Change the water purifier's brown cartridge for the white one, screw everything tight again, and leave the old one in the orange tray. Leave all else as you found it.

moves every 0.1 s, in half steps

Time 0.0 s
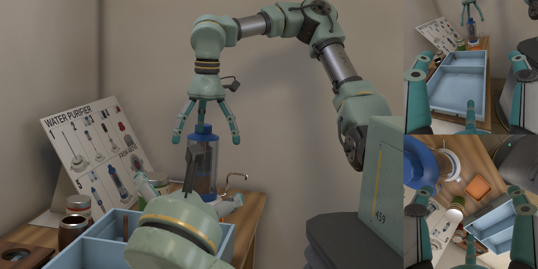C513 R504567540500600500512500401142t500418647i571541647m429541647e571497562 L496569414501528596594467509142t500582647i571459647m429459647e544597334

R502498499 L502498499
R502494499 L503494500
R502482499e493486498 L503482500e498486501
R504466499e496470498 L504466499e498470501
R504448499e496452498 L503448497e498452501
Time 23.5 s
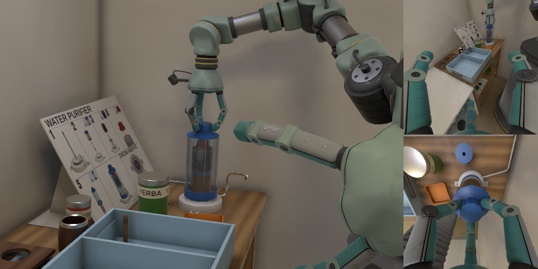C513 R504567571500600500570500572042t500472647i527515648m476514648e571491557 L527536358463528589583467545142t500582647i571459647m429459647e603564304

Rt500515492i476487487m520488488
Rt500518492i475487487m522487488
Rt500521490i471485483m526485484
Rt500522490i469484482m527484483
hold
hold
R503492497
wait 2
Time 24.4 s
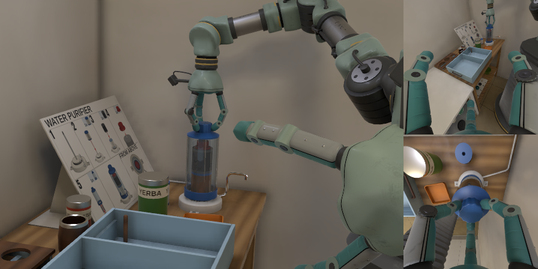C513 R504568571500600499570500572039t500473645i526514646m478513646e571491557 L527536359463528589583467545142t500582647i571459647m429459647e603564304

R505490496501458502500
R505490496501416502500
R506490498501380502500
R506488498500368500500e498502501
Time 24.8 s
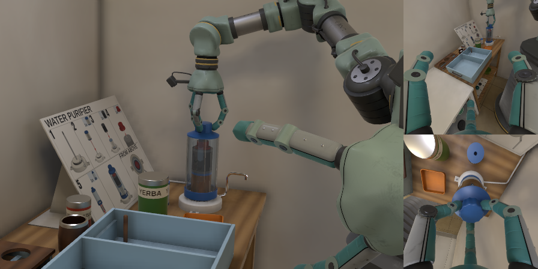C513 R504568571500600500533500594039t500473645i525515646m477512646e571490557 L527536359463528589583467545142t500582647i571459647m429459647e603564304

R506488498500364500500e497504503
R505488496500362500500e497504503
R505486496500362500500e497500500
R505486496500370500500i471481482m529485483e496498498
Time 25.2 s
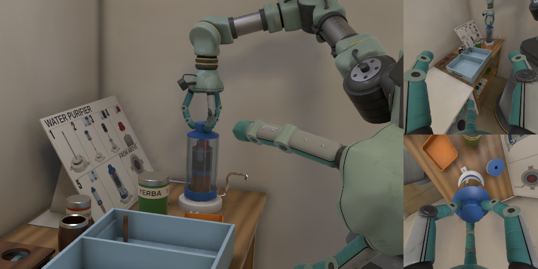C513 R504568571500600500458500591039t500474645i524516646m477512646e572491557 L527536359463528589583467545142t500582647i571459647m429459647e603564304

R505484496500404500500e496498498
R504486499
hold
hold
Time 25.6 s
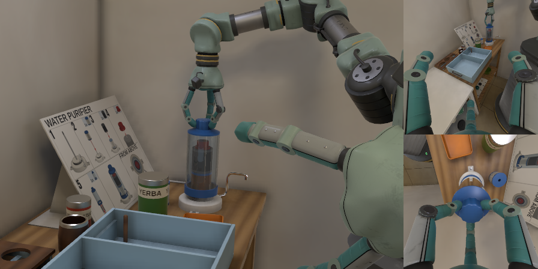C513 R504566571500600500432500573039t500473645i525515646m477513646e572490557 L527536358463528589583467545142t500582647i571459647m429459647e603564304

R501496502
hold
hold
Ri471481482m529486483
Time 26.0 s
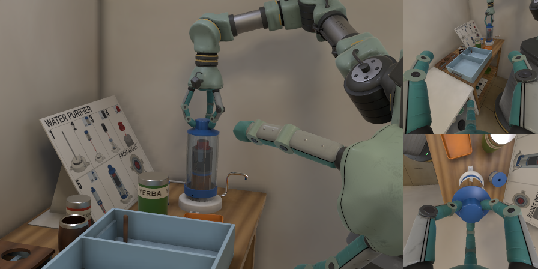C513 R504566571500600500432500573039t500473645i525515646m477513646e571490557 L527536359463528589583467545142t500582647i571459647m429459647e603564304

R504484499501502502500
R504466499501506502500
R503434500500528500500
R504400499500562500500
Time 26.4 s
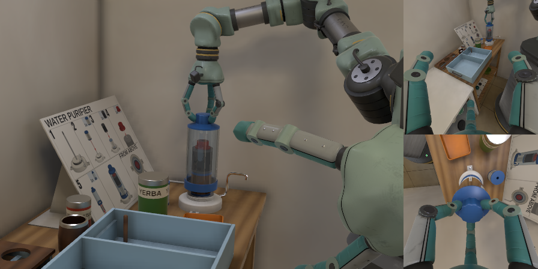C513 R504560571500600500437500578039t500473645i525514646m477513646e572488556 L527536359463528589583467545142t500582647i571459647m429459647e603564304

R503372497500594500500
R503356497500614500500
R503352497500622500500
R505352496498622501500
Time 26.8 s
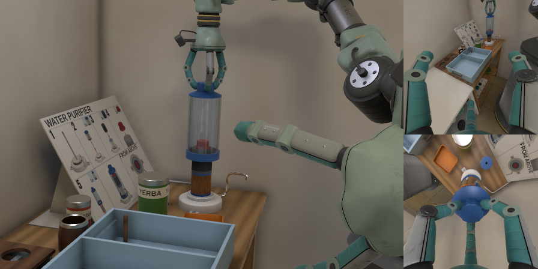C513 R504538571501600500495500600039t500473645i525514646m477513646e571477550 L527536358463528589583467545142t500582647i571459647m429459647e603564304

R515366487500618503500e498436453
R534388469501610502500e524444460
R559420449500606500500e559466477
R584454429500608500500e591492500
